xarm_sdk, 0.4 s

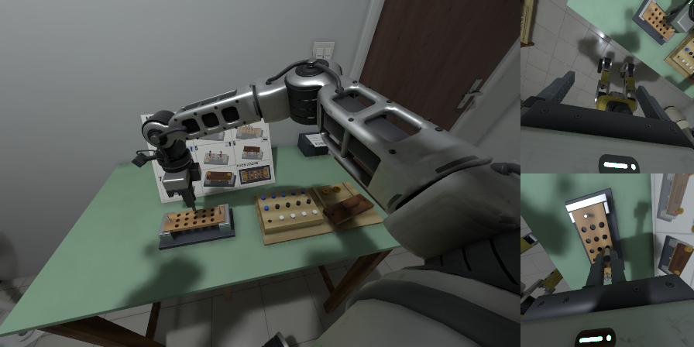R 491 -48 112, 0 0 -100, 94 -35 0, 13. L 304 156 407, 0 0 -100, 0 -100 0, 110. Base. Head -31 39. Camera 113 -44 471, 67 -40 -63, -52 -86 0
right.set_servo_cartesian([490.9, -47.8, 111.7, 179.9, 0.1, 69.8])
right.set_gripper_position(97)
left.set_servo_cartesian([303.7, 156.3, 407.0, -179.9, -0.1, 0.1])
left.set_gripper_position(850)
base.move(0.0, 0.0, 0.0)
head.move(-31.0, 39.0)

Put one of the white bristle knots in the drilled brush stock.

right.set_servo_cartesian([490.6, -48.4, 108.0, 179.9, 0.1, 69.8])
right.set_gripper_position(0)
left.set_servo_cartesian([303.7, 156.3, 406.9, -179.9, -0.1, 0.1])
base.move(-0.2, 0.0, 0.0)
